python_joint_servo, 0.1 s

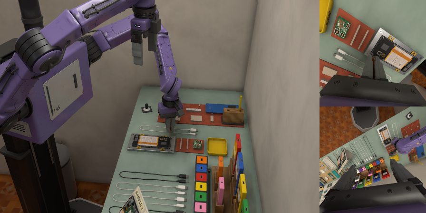R joints 143 -2 76 59 93 134 -168, 419 59 493, 0 0 -100, 0 100 0, 94. L joints 122 53 38 118 -64 -70 -160, 434 247 72, 0 0 -100, -80 -60 0, 7. Torso joints 749. Base. Camera 837 -819 955, -32 76 -56, 92 39 0
right.servo_j([2.489, -0.032, 1.324, 1.022, 1.631, 2.331, -2.937])
right.gripper.move(0.094)
left.servo_j([2.137, 0.928, 0.664, 2.060, -1.118, -1.226, -2.787])
left.gripper.move(0.007)
torso.move(0.749)
base.move(0.000, 0.000, 0.000)

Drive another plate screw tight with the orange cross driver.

right.servo_j([2.489, -0.036, 1.322, 1.015, 1.630, 2.334, -2.942])
left.servo_j([2.129, 0.928, 0.664, 2.056, -1.126, -1.221, -2.801])
left.gripper.move(0.000)
